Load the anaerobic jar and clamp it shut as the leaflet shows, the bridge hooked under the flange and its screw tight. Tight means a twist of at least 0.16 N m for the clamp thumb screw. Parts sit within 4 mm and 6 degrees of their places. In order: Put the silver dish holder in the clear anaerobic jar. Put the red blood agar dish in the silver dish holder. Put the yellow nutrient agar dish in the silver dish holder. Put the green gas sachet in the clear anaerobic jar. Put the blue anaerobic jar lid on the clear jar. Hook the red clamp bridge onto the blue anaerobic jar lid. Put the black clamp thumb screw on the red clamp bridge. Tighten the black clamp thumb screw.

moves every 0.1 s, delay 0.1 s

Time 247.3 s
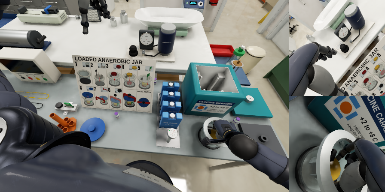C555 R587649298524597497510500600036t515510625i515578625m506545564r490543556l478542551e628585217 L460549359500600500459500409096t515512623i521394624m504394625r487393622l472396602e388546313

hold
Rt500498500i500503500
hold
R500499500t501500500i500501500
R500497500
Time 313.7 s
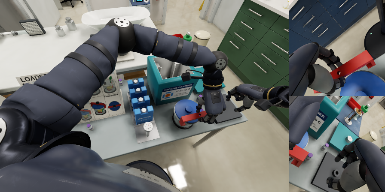C555 R594612318501600500475500597023t515520624i516573626m507543574r490540566l478539560e635546225 L558618308497600507478492597019t515470624i523436625m505436624r490457556l478458551e483549336

L500518500500500503500
L499517500500500502500
L499513499t500482494i499511496m500509497e504504498
L499507499e503500499
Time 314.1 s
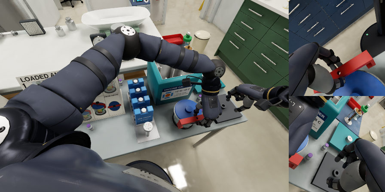C555 R594612318501600500475500597023t515520624i516573626m507543574r490540566l478539560e635546225 L558626308492599507478492597019t515470624i523436625m505436624r490457556l478458551e485554335

L500502500e500501500
Le501501500
Lt503481495
hold
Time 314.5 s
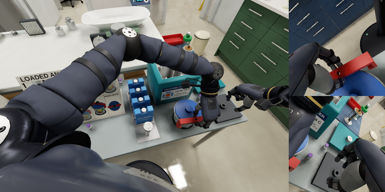C555 R594612318501600500475500597023t515520624i516573626m507543574r490540566l478539560e635546225 L558628307492599506478492597019t513470624i524437625m506436625r490457556l478458551e486554334

hold
L499499501501498498500
L498499503501496496500
L497499504501495495500
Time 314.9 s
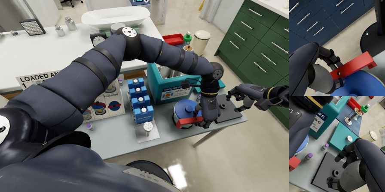C555 R594612318501600500475500597023t515520624i516573626m507543574r490540566l478539560e635546225 L558628308493600507477492597019t514471625i524437625m506436625r490457556l478458551e485554335

L497499503501495495500
hold
hold
hold
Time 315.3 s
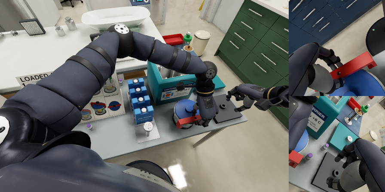C555 R594612318501600500475500597023t515520624i516573626m507543574r490540566l478539560e635546225 L558628309499600508471492595019t514471625i524437625m506436625r490457556l478458551e481553337

Lt504480494
hold
L499500500
L499501500
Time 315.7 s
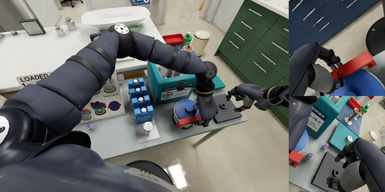C555 R594612318501600500475500597023t515520624i516573626m507543574r490540566l478539560e635546225 L557628309499600508471492595019t515471625i524437625m506436625r490457556l478458551e480553337

hold
hold
hold
L499499503500502501500
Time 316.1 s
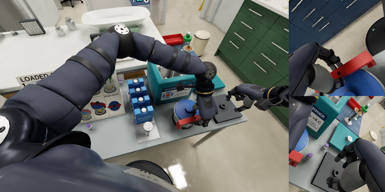C555 R594612318501600500475500597023t515520624i516573626m507543574r490540566l478539560e635546225 L557629309499600508471492595019t515471625i524437625m506437625r490457556l478458551e480553337

L499499505500505502500
L499499507500504502500
L498499508
L497498508
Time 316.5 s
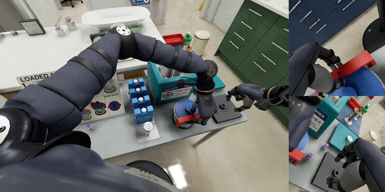C555 R594612318501600500475500597023t515520624i516573626m507543574r490540566l478539560e635546225 L557629311497600508475491597019t515471625i524437625m506437625r490457556l478458551e482554336

L498498507
L498498506
L499497505
L499497505
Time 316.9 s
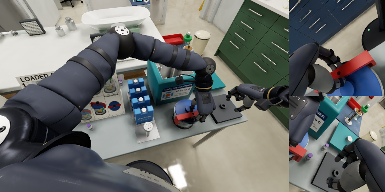C555 R594612318501600500475500597023t515520624i516573626m507543574r490540566l478539560e635546225 L556628314497600508475491597019t515471625i524437625m506437625r490457556l478458551e481554337

L499498505
L498499506
L498499507
L498499508
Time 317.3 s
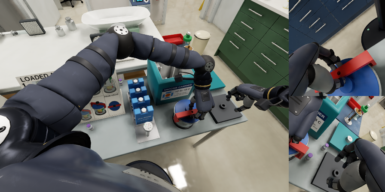C555 R594612318501600500475500597023t515520624i516573626m507543574r490540566l478539560e635546225 L555628317497600508475491597019t515471625i524437625m506437625r490457556l478458551e480554337

L497499509
L497500509
L498500509
L498501508
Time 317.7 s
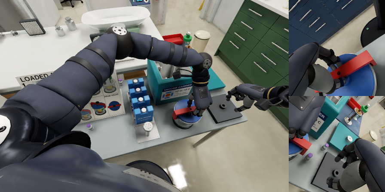C555 R594612318501600500475500597023t515520624i516573626m507543574r490540566l478539560e635546225 L554628321497600508476491597019t515471625i524437625m506437625r490457556l478458551e479555337

L498501506t501485496i499507498m500507498
L499501503t500495499i500503499m500502499
Lt500501500i500499500m500499500
Lt500502500i500498500m500498500
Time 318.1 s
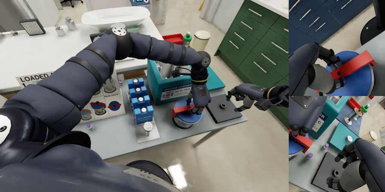C555 R594612318501600500475500597023t515520624i516573626m507543574r490540566l478539560e635546225 L554628323497600508476491597020t515471625i524436625m506436625r490457556l478458551e479555338

Lt500503500i500497500m500496500
Lt500504500i500496500m500495500
Lt500505500i500495500m500492501r500502503l501502503
Lm500492501r500503504l500501503
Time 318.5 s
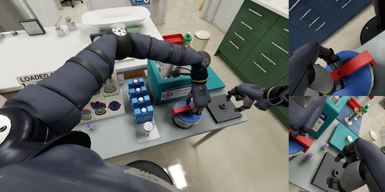C555 R594612318501600500475500597023t515520624i516573626m507543574r490540566l478539560e635546225 L554628323497600508475491597029t515476625i524432625m506432624r490457556l478458551e479555337

Lt500501499m500497500r500500505l500501504
Li500499500m500501500r500500503
L500499500
L500495500r500500502l501502503e502492500
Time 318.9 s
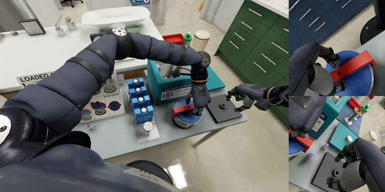C555 R594612318501600500475500597023t515520624i516573626m507543574r490540566l478539560e635546225 L554628323497600508475491597034t515478624i524429625m506428625r490459561l478459555e479555337

L500489500r500500502e499491501
Re500500501 L499483500r500500502l501501503e498490502
L499481500r500500502e497489502
L500485501r500500502e499490501
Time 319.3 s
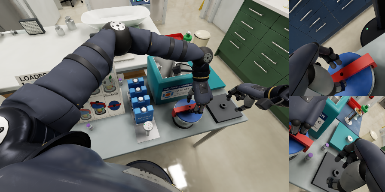C555 R594611318500600500475500597023t515520624i516573626m507543574r490540566l478539560e635546225 L554623323496600508475491597034t515478624i524429625m506429625r490459564l478461558e478552338

hold
Lr500501501
hold
R499501501500500501500 L498499500t500505500i500495500m500495500
R497504504499500503500 L490493502500499500500
